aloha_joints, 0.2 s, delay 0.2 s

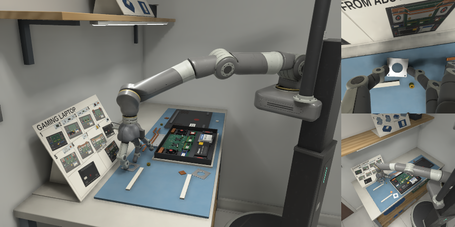R joints -67 81 -18 34 -3 78 106, 420 676 36, 0 1 -100, 31 -95 -1, 45, tips 0 -35 176, 30 122 159, 0 33 178, -30 124 157. Torso joints 873. Base. Camera -390 1315 593, 64 -70 -32, -73 -68 2
[-1.172, 1.410, -0.311, 0.594, -0.051, 1.369, 1.849, 0.29, 0.000, -0.035, 0.176, 0.030, 0.122, 0.159, 0.000, 0.033, 0.178, -0.030, 0.124, 0.157, 0.873, 0.000, 0.000, 0.000]

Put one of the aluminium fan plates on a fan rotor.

[-1.171, 1.420, -0.310, 0.586, -0.049, 1.364, 1.852, 0.24, 0.000, -0.030, 0.176, 0.030, 0.125, 0.156, 0.000, 0.029, 0.178, -0.030, 0.124, 0.157, 0.873, 0.000, 0.000, 0.000]
